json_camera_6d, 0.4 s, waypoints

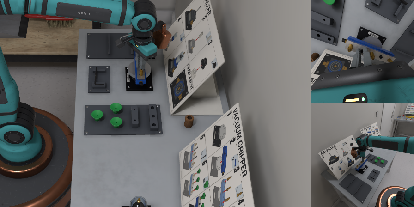R -53 -138 1830, -7 67 74, -63 -60 49, 8. Camera 1370, 7 -67 -74
{"arm": {"position": [-0.053, -0.138, 1.830], "rotation": [-0.773, 0.434, -0.462, -0.630, -0.603, 0.489], "gripper": 0.008}}

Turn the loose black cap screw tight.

{"arm": {"position": [-0.053, -0.137, 1.830], "rotation": [-0.940, -0.294, 0.172, 0.332, -0.682, 0.651], "gripper": 0.000}}
